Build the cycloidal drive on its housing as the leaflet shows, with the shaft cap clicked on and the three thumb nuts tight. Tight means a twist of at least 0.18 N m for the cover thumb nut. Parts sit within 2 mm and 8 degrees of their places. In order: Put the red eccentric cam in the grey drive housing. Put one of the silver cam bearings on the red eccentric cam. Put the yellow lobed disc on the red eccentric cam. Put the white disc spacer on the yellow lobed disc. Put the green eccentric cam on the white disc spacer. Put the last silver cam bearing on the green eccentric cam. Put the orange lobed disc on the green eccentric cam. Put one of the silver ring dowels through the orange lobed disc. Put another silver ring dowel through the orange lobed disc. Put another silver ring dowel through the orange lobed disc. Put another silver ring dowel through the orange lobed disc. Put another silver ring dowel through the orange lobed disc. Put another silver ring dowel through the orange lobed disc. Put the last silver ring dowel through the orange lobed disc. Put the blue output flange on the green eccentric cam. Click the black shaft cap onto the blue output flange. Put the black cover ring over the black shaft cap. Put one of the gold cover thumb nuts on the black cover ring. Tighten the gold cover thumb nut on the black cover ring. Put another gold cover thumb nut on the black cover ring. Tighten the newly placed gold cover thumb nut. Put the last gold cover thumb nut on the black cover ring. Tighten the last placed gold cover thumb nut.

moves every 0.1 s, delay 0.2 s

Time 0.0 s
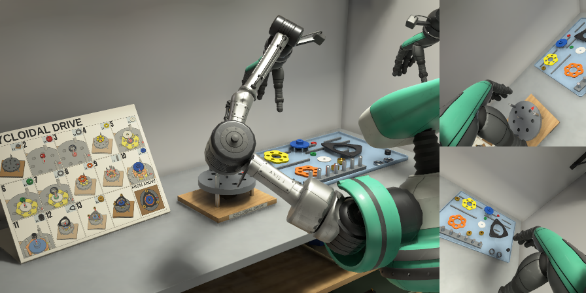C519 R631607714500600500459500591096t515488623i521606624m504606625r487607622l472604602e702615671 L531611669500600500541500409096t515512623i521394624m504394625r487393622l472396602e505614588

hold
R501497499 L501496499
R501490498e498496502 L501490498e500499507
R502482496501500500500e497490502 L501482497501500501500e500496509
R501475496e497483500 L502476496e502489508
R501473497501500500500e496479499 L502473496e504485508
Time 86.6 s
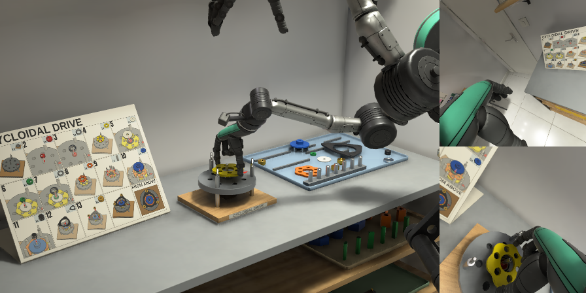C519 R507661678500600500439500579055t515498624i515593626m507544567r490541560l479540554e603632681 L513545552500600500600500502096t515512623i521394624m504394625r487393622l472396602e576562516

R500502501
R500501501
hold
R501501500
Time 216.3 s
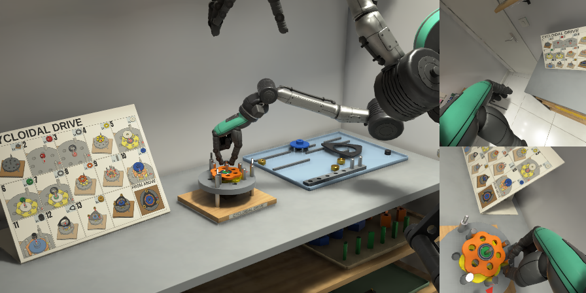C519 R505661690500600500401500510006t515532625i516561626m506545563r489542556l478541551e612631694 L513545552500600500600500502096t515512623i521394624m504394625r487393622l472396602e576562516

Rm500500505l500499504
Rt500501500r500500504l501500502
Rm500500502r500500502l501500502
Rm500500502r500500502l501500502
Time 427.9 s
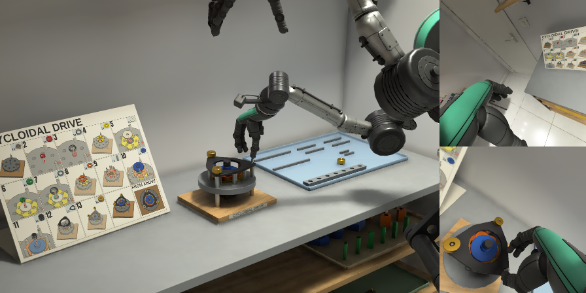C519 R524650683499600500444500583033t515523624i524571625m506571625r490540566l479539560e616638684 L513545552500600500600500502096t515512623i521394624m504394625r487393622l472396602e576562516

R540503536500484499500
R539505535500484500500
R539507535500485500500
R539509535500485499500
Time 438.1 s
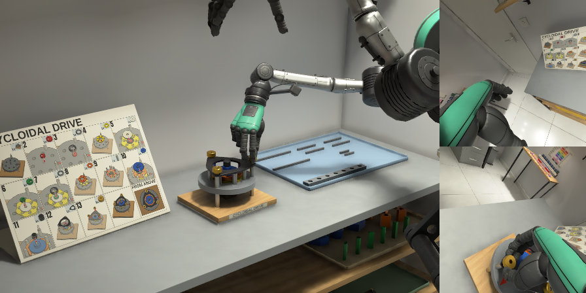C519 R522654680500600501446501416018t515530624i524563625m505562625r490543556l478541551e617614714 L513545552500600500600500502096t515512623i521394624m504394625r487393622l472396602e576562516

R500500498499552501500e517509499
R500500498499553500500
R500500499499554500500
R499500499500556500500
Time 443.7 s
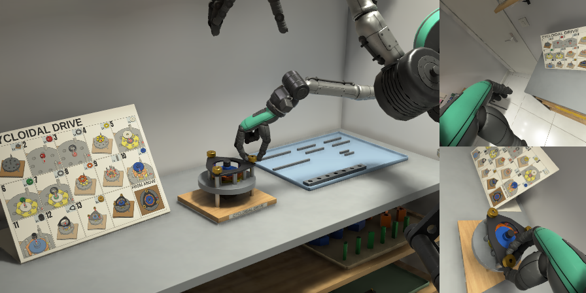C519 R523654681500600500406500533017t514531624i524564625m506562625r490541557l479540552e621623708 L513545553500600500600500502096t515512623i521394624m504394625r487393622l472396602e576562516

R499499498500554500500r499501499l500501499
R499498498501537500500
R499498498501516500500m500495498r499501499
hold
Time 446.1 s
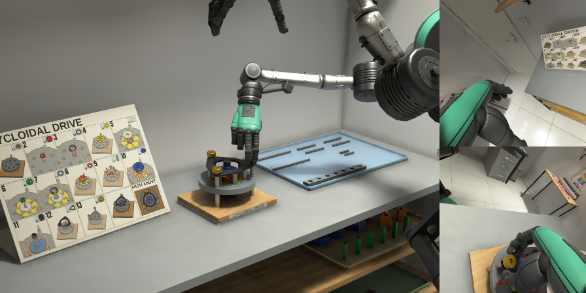C519 R522654680499600499511499401028t514525624i524569625m507569625r490541563l478540558e596608705 L513545553500600500600500502096t515512623i521394624m504394625r487393622l472396602e576562516

R501498500501482499500
Rr500500502l501500501
R501499501
Rm500499500
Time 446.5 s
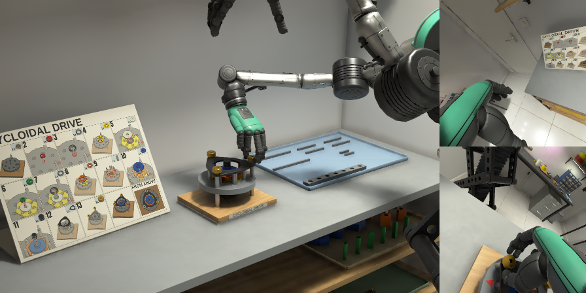C519 R522654680500600499554500416028t514525624i524569625m507569625r490541565l479540559e588605699 L513545552500600500600500502096t515512623i521394624m504394625r487393622l472396602e576562516

R500500499500501500500t501504500i500496500m500495500
R500500499500503500500
R500500500i500496500m500495500
Rt500499500i500496500m500495500
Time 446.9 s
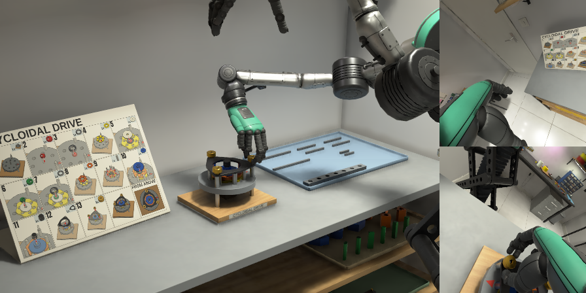C519 R522654680500600500553500415025t515527624i524567625m507566625r490541566l479540559e588605699 L513545552500600500600500502096t515512623i521394624m504394625r487393622l472396602e576562516

R500500500500503500500i500496500m500495500
R500499500500507500500t500504499i500499499m500499499e505499507
R500500501500521500500t501511498i499497499m499497498r500500497l500500498
R500500502500540500500t502517496i499494498m499494497
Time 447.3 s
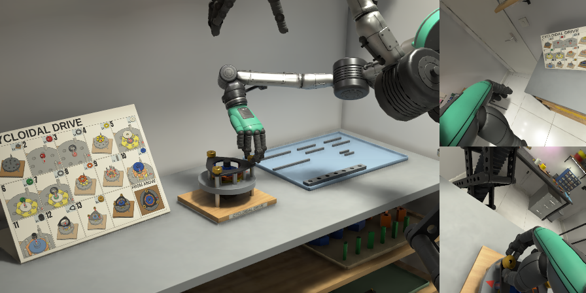C519 R522654680500600500549500413021t515527624i524563625m507562626r490541566l479540559e589605700 L513545552500600500600500502096t515512623i521394624m504394625r487393622l472396602e576562516

R501500502500551500500i499493498m499493497l501500497
R502499501499555501500t502515496i498491498m500492497r500500497
R502499500499555501500i498490497l501501498
R501499500499555501500r500500497l500500498
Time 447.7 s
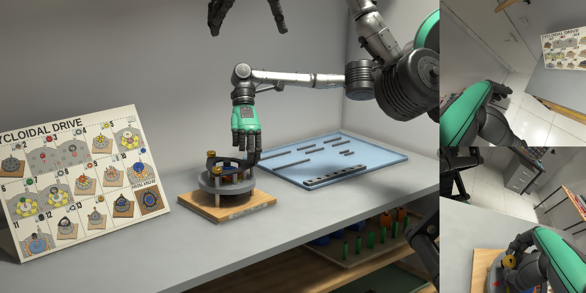C519 R522654680501600501493501400018t514531624i524564625m506562625r490541563l479540557e605609711 L513545553500600500600500502096t515512623i521394624m504394625r487393622l472396602e576562516

R501499499499555500500r500500497l500500498
R502499498499554501500e531505508
R502499498499553501500r500501497l500501498e523518496
R501499498499553501500
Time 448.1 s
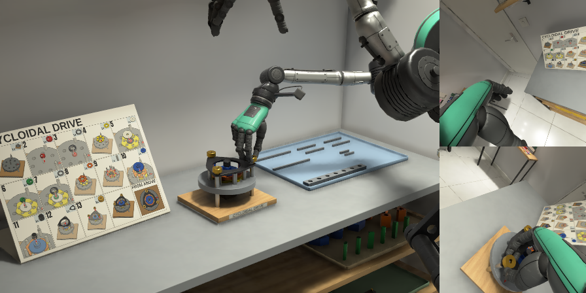C519 R522654681501600501423501437017t513530624i524563625m506562625r490540560l479540554e621609719 L513545552500600500600500502096t515512623i521394624m504394625r487393622l472396602e576562516

R501499498500554501500
R501499498500555501500t505515496i499492498r500501498l500501498
R501499499500555500500
R500499499500555500500
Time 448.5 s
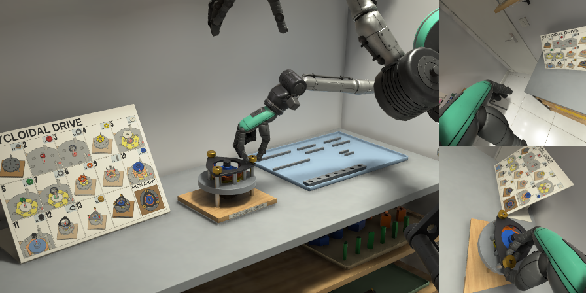C519 R523655681500600500400500510017t513530624i524563625m506562625r490541558l478541553e623618713 L513545553500600500600500502096t515512623i521394624m504394625r487393622l472396602e576562516

R500499499500556500500
R500499499500556500500i498491497r500501499
R500499498501541500500
R499499498501519499500
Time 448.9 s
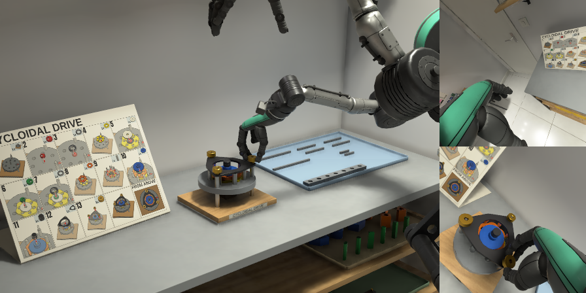C519 R523654680500600499438501579017t514530624i524563625m506561625r490542556l478542551e611629696 L513545552500600500600500502096t515512623i521394624m504394625r487393622l472396602e576562516

R500499499501505499500
R500499499
Ri498492497
R500499499500498500500t502507498i499496499m500497499
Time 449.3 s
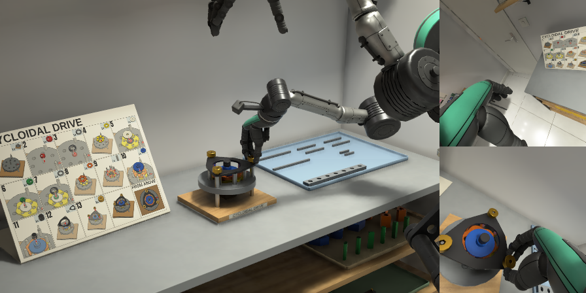C519 R523654680500600500462500592017t514530624i524563625m506561625r490543556l478542551e607630692 L513545553500600500600500502096t515512623i521394624m504394625r487393622l472396602e576562516

R500499499500495500500t499500500i500499500m500501500
R500499500500481500500t500499500i500501500
R499500500500462500500t500498500i500501500m500501500
R500500500500449500500t500498500i500502500m500502500e532483542
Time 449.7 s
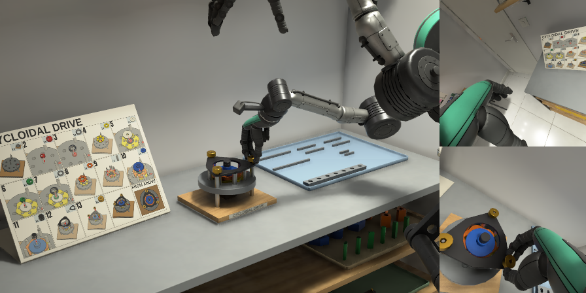C519 R523654680500600500456500590020t514529624i524564626m506563625r490543556l478542551e609629694 L513545553500600500600500502096t515512623i521394624m504394625r487393622l472396602e576562516

R501499500500445500500t500497500i500503500m500503500
R501499500500444500500t500497500i500503500m500504500
R500499500500444501500m500502500
R500499500500445501500m500501500r500500501
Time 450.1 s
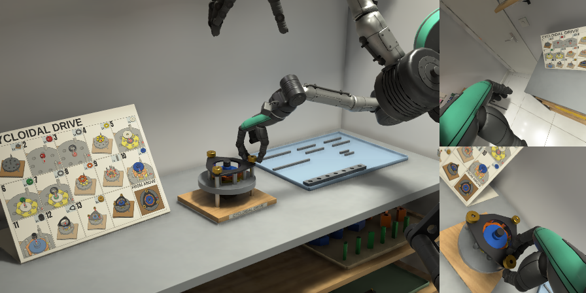C519 R523654680501600501407501537025t514526624i524567625m506566625r490543556l478542551e621620711 L513545553500600500600500502096t515512623i521394624m504394625r487393622l472396602e576562516

R499499501499447500500m500501500r500497503l500499501
R499499501499448500500r500498506l501498505e490478511
R499499502499449500500t501500500r500499504l500498504
R498499502499449500500m500501500r500500507
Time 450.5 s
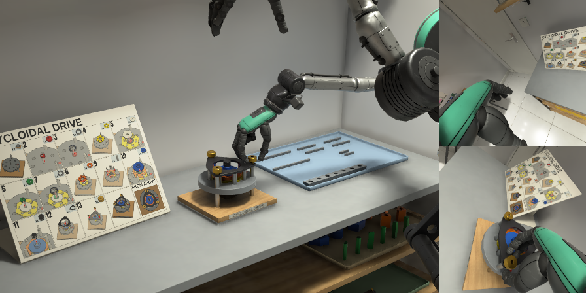C519 R523654680501600501409501459028t514525624i524568625m506568625r490541557l478541551e622609719 L513545552500600500600500502096t515512623i521394624m504394625r487393622l472396602e576562516

R499500501499447500500l501498503
R499500500500445500500l501499503
R499500499500445500500
R500499499500445499500
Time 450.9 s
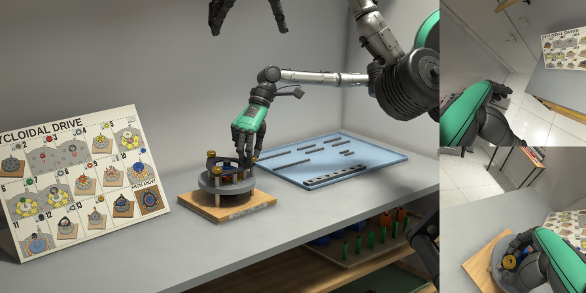C519 R522655681500600500463500407029t515525624i524568625m506569625r490540565l479538556e608610713 L513545553500600500600500502096t515512623i521394624m504394625r487393622l472396602e576562516

R500499499501444499500r500500501l500500501
R500499499501453499500l500500501
R500499499501474499500
R501499500l500501501
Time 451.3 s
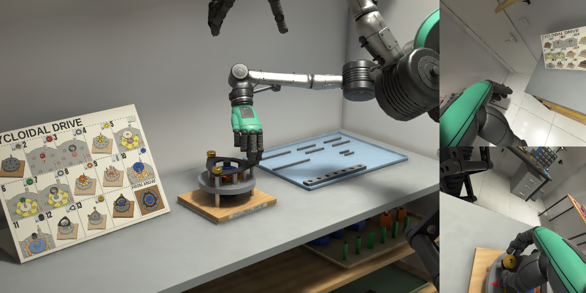C519 R522654680499600499541500409029t515525624i524568625m506569625r490540566l479538558e589605700 L513545552500600500600500502096t515512623i521394624m504394625r487393622l472396602e576562516

hold
hold
hold
R500500500500501500500t500502500i500498500m500498500
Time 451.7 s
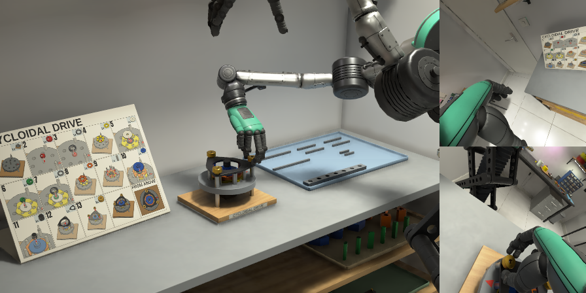C519 R522654680500600500553500415029t515525624i524568625m506569625r490540566l479539559e587605699 L513545552500600500600500502096t515512623i521394624m504394625r487393622l472396602e576562516

R500500500500502500500t500505500i500495500m500495500
R500500500500502500500i500495500m500495500
R500500500500502500500t500505500i500495500m500495500
R500500500500504500500t500502500i500499500m500495500
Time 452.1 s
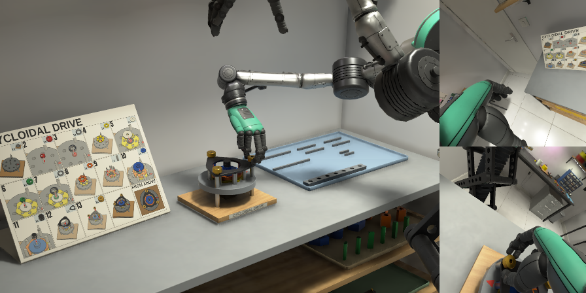C519 R522654680500600500552500415023t515527624i524565626m506566625r490540566l479539559e588605699 L513545552500600500600500502096t515512623i521394624m504394625r487393622l472396602e576562516

R500499501500509500500t500499500m500495500
R500500501500527500500t500503499i499497499m500498499
R500500501500545500500t501510497i499493498m500496497r500500498l500500499
R501499502499553501500t502516495i499490497m500494496r500500497l501500497e547510533
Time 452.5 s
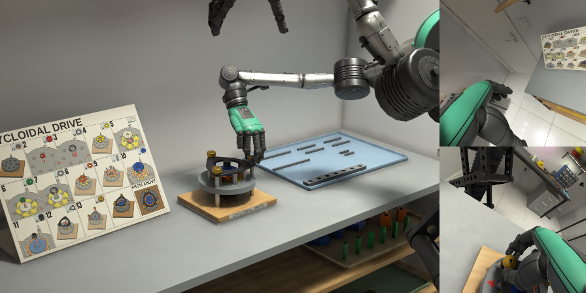C519 R522654680500600500542500409021t515528625i524565626m506562626r490540566l479539559e592607702 L513545552500600500600500502096t515512623i521394624m504394625r487393622l472396602e576562516

R502499502499555501500t503518495i499490497m500493497
R502498501499555501500i498490497r500500497
R502498500499555501500i498489497r500500497l501500498
R502498499499553501500t505515496l500500498
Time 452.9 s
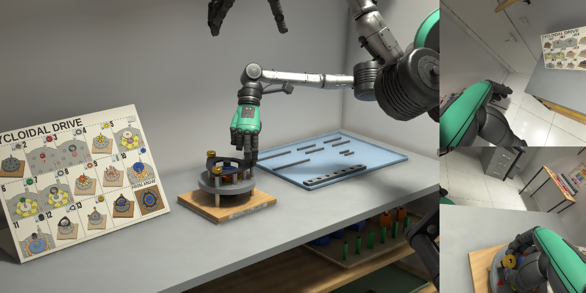C519 R522655680500600501466501406017t513531624i525564626m506562625r490540564l479539557e612610715 L513545553500600500600500502096t515512623i521394624m504394625r487393622l472396602e576562516

R502498497499552501500r500500497l500500498e527507506
R501498497499553501500l500500498e519524492
R501498498499555501500t506516495r499500497l500501498
R501498498499555501500
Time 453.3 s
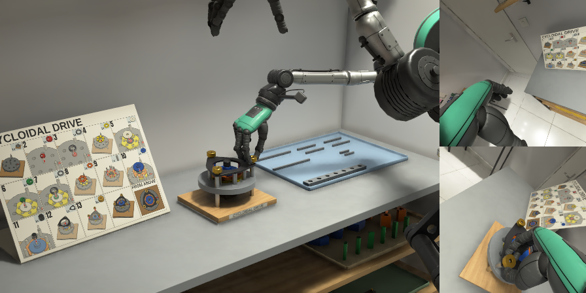C519 R522655681501600500410501457017t513531624i525563626m506562625r491540560l479539555e624612718 L513545553500600500600500502096t515512623i521394624m504394625r487393622l472396602e576562516

R501498498500555501500
R500498498500555500500t506516495r500501498l500501498
R500499498500556500500
R499499498500556500500
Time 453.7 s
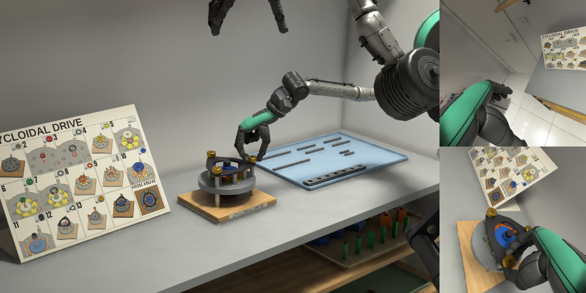C519 R523655681500600499406500535017t514531624i525563626m506561625r490540558l479540553e620623708 L513545553500600500600500502096t515512623i521394624m504394625r487393622l472396602e576562516

R499498498500553500500
R499498498501535500500t506517495r500502499l500501500
R499498498501514500500
R499498499
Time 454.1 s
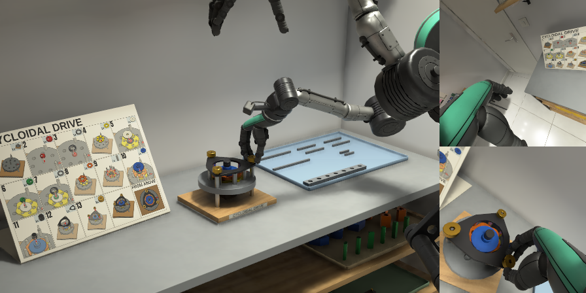C519 R523655680500600499457501590017t514530624i525563626m506561625r490541557l478541551e608630692 L513545552500600500600500502096t515512623i521394624m504394625r487393622l472396602e576562516

hold
R500500500
hold
hold
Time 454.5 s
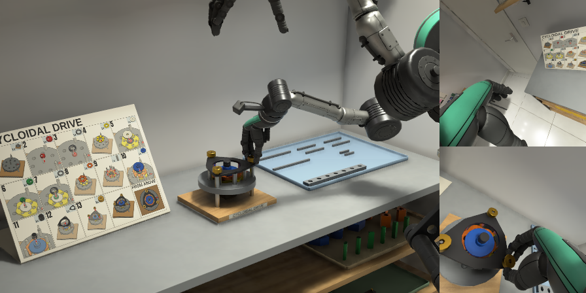C519 R523655680500600500462500592017t515530624i525563626m506561625r490543556l478542551e608631691 L513544553500600500600500502096t515512623i521394624m504394625r487393622l472396602e576562516

hold
R499499499500497500500t505515495m499496498
R498499498500491500500t502507498i499496498m500498499
R498499499500474500500t500499500i500501500m501500500
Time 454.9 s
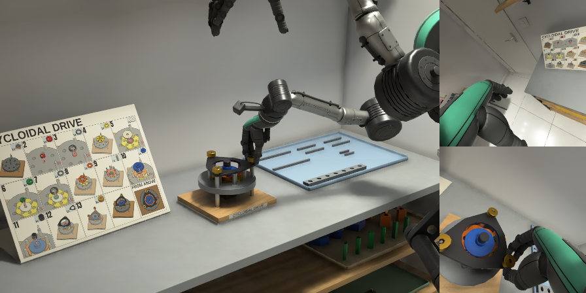C519 R523655680500600500461500592017t515530624i525563626m506561625r490543556l478542551e608631691 L513545552500600500600500502096t515512623i521394624m504394625r487393622l472396602e576562516

R498498499501455500500m501501500
R499498499501446500500t500498500i500502500m500502500
R500499499500444500500t501498500i500502500m500502500e530475542
R500499499500444500500t501497500i500504500m500503500
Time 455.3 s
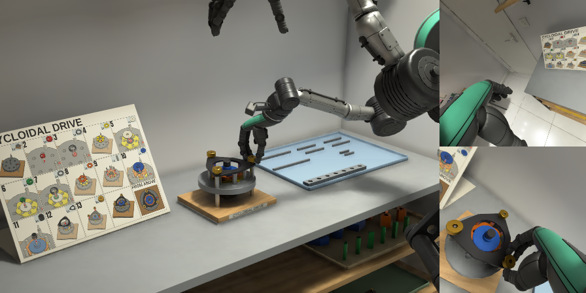C519 R523655680501600500424500565020t514528624i525565626m507562625r490543556l478542551e617627703 L513545553500600500600500502096t515512623i521394624m504394625r487393622l472396602e576562516

R500499499500445500500t500497500i500504500m500506500r500500503l501498502
R500499500499446500500t500498500i499503500m500506500r500499504l500499503
R500500501499447500500i499501500m500503500r500498507l500499504
R499500502499448501500r500499504l500499503
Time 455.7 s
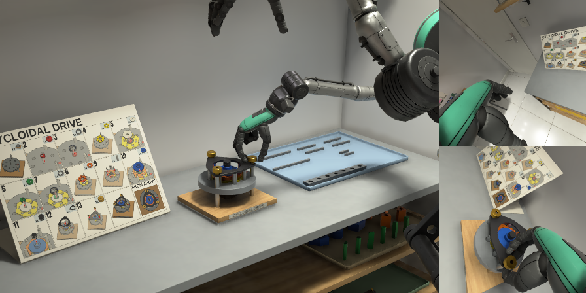C519 R523655680501600501401501489028t515525624i525569626m506567625r490543557l478541552e624614717 L513545552500600500600500502096t515512623i521394624m504394625r487393622l472396602e576562516

R498500502499448500500r500501504l501498504
R499500501500447500500r500500502
R499500500500445500500r500500502l501499503
R500500500500444499500
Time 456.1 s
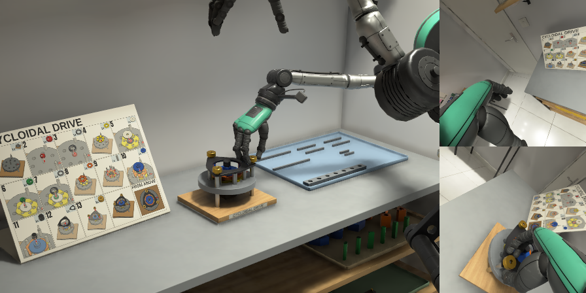C519 R522655680500600501437501423030t515525624i524569626m507569625r490542563l479539557e615611715 L513545553500600500600500502096t515512623i521394624m504394625r487393622l472396602e576562516

R500500499500444499500r500499501
R500500499501445499500r500499501l500500501
R500499498501446499500
R501498499501462499500r500500501
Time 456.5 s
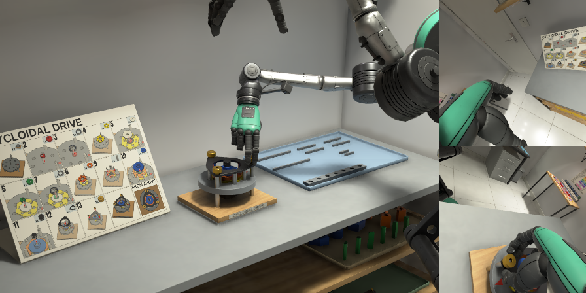C519 R522655680499600500513500401030t515525624i524569626m507569625r490541565l479539559e595609704 L513545553500600500600500502096t515512623i521394624m504394625r487393622l472396602e576562516

R501499500501484499500
hold
R501499501501500499500
R501499500
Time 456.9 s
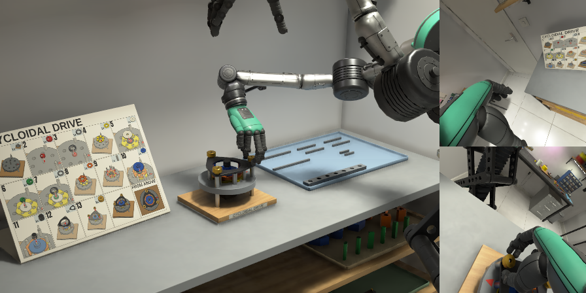C519 R522655680499600499553500416030t515525624i524569626m507569625r490541566l479539559e588605698 L513545552500600500600500502096t515512623i521394624m504394625r487393622l472396602e576562516

Rt500501500i500497500m500499500
R500500499500501500500t500505500i500493500m500495500
R500500500500502500500
R501500501500502500500t500505500i500493499m500495500
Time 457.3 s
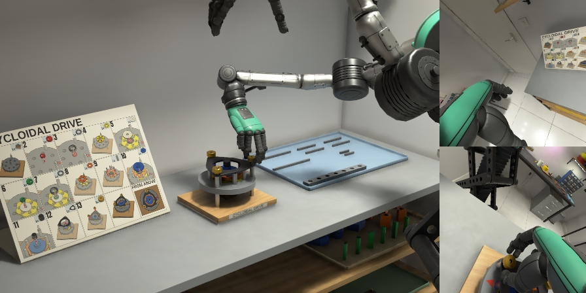C519 R522654680500600500553500415028t515525624i524568626m507569625r490541566l479539559e588605698 L513545552500600500600500502096t515512623i521394624m504394625r487393622l472396602e576562516

Rt500504500i500499499m500495500
R500500500500503500500t500499500m500495500
R500500500500508500500t501502499i499496499m500499499
R500500500500523500500t501509497i499492498m500497498r500500498l500501499
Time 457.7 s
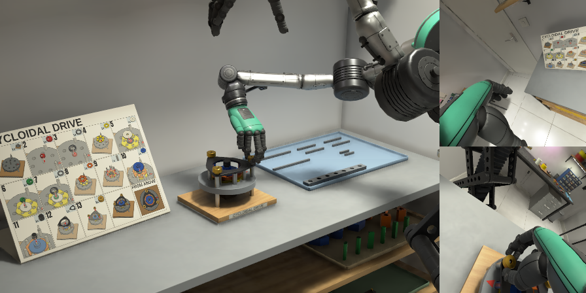C519 R522654680500600500551500414020t515529625i524564626m507563626r490541566l479539559e588606699 L513545552500600500600500502096t515512623i521394624m504394625r487393622l472396602e576562516

R500500501500542500500t502515496i498490498m499495497r500500497l501500497
R501499502499552500500t502518495i498490497m499493497
R501499501499555501500i498490497r500500497l501500497
R501499500499555501500t503516495i498489497r500500497l501500497
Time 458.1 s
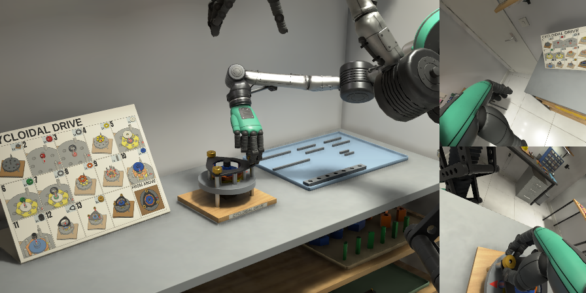C519 R522655680500600501510501401018t514530624i524563626m506563625r490541564l479539558e600611707 L513545552500600500600500502096t515512623i521394624m504394625r487393622l472396602e576562516

R501498500499555501500
R501498500499554501500r500500497l500500498
R501499498499552501500e530500510
R501498498499551501500r499500497l500501498e521511499
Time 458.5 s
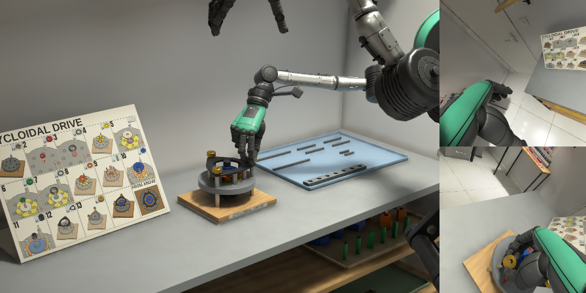C519 R522655681501600501435501424017t514531624i524564626m506563625r491540561l480539555e619611717 L513545552500600500600500502096t515512623i521394624m504394625r487393622l472396602e576562516

R501498498499552501500
R501499498500553501500
R501498498500554500500r500501498l500501499
R500498499500555500500
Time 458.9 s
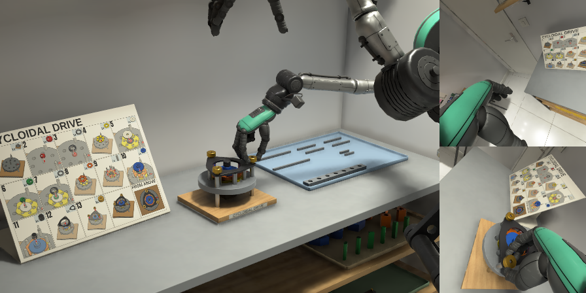C519 R523655681500600500401500490017t513531624i524563626m506563625r490540558l479540552e624618714 L513545553500600500600500502096t515512623i521394624m504394625r487393622l472396602e576562516

R500499499500556500500
R500499499500556500500r500502499l500501499
R500499499500555500500
R500498499501541499500
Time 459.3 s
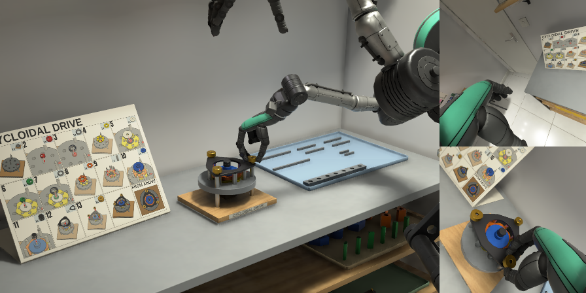C519 R523655680500600499424501565017t514531624i524563626m506562625r490541557l479541552e615629699 L513545552500600500600500502096t515512623i521394624m504394625r487393622l472396602e576562516

R500498499501520499500
hold
Rt504514496m500494498
Rt504511497i499492497m500496498
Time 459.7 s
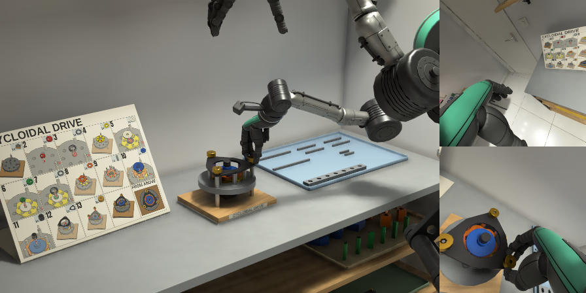C519 R523655680500600499462500592017t514530624i524563626m506562625r490543556l478541551e608631690 L513545552500600500600500502096t515512623i521394624m504394625r487393622l472396602e576562516

hold
hold
R500497499
Rt503512497i498491498
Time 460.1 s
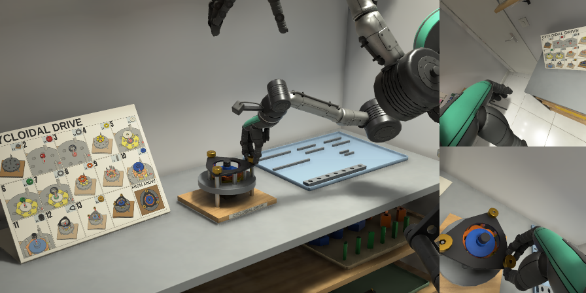C519 R523655680500600500462500592018t514530624i524563626m506563625r490543556l478541551e607631690 L513545553500600500600500502096t515512623i521394624m504394625r487393622l472396602e576562516

Rm500495498
Rt503514496i498490497m500494498
Rt503516495i498489496m500493497
Rt502511497i499492497m500495498
R500498499500497500500t501503499i500498499m500499499
R500498499500490500500t500499500i500501500m500501500
R500498500501471500500t500498500i500502500m500502500
R501499500501454500500t500498500i500503500m500502500
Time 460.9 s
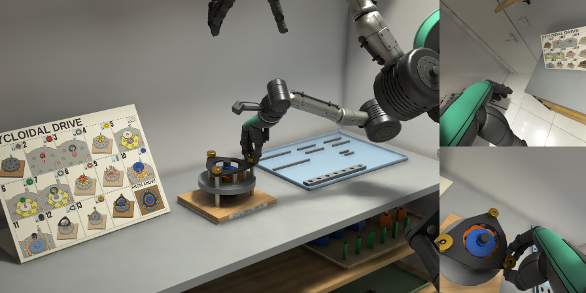C519 R523655680500600500458500591019t514530624i525564626m506563625r490543556l478541551e608631691 L513545553500600500600500502096t515512623i521394624m504394625r487393622l472396602e576562516

R501500500500446500500t500498500i500503500m500502500e533481543
R501500500500444500500t500496500i500504500m500504500
R501499500500444500500t500498500
R501499500500445500500i499503500m500502500r500497503l501498503
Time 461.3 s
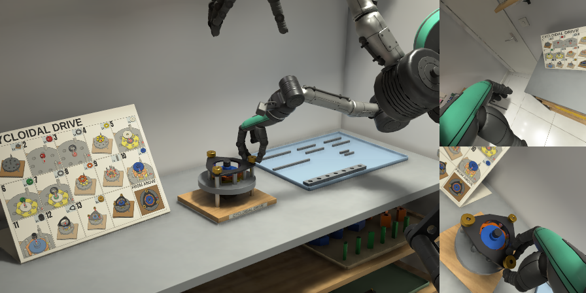C519 R523654680500600501411500546024t514527624i524567626m506566625r490543556l478541551e621624708 L513545552500600500600500502096t515512623i521394624m504394625r487393622l472396602e576562516

R500499501499446500500t501500500i499501500r500498506l500498505
R499500501499447500500r500499505l500499504
R499500502499448500500r500500503l500499506
R499500502499447500500i500499500r500500502e476499492
